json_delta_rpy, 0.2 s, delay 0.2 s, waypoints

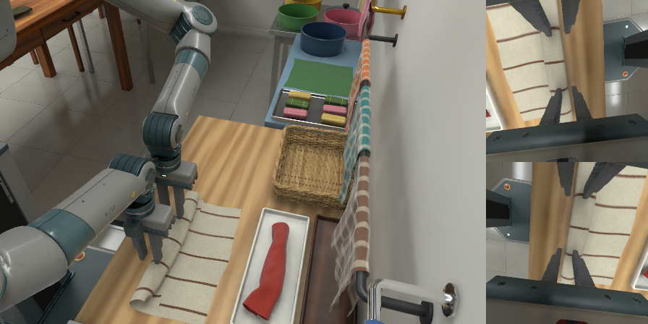R 455 -77 873, 0 0 -100, 100 0 0, 26. L 456 61 873, 0 0 -100, -100 0 0, 25. Base. Camera 764 -516 1616, -17 73 -67, 97 25 3

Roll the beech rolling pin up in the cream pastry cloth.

{"right": {"position": {"x": 30.3, "y": 0.2, "z": -1.8}, "rotation": {"roll": 0.0, "pitch": -0.1, "yaw": 0.0}}, "left": {"position": {"x": 29.5, "y": -0.7, "z": -2.2}, "rotation": {"roll": -0.2, "pitch": 0.1, "yaw": 0.0}}, "base": {"forward": 0.0, "left": -0.2, "turn_left": 0.0}}
